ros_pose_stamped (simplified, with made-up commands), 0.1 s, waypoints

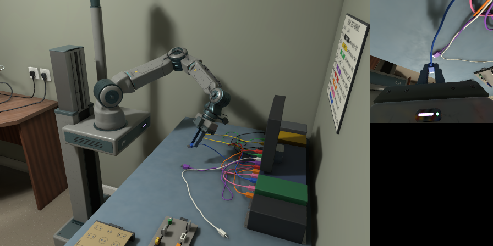R 506 -33 102, -34 -36 -87, 75 -66 -2, 15. Base. Camera 838 -1073 710, -31 85 -43, 93 36 3
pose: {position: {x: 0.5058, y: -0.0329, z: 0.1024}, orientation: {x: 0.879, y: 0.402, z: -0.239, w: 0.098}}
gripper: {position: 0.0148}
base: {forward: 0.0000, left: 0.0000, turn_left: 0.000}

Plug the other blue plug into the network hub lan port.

pose: {position: {x: 0.5538, y: -0.0979, z: 0.0990}, orientation: {x: 0.736, y: 0.627, z: -0.197, w: 0.161}}
gripper: {position: 0.0000}
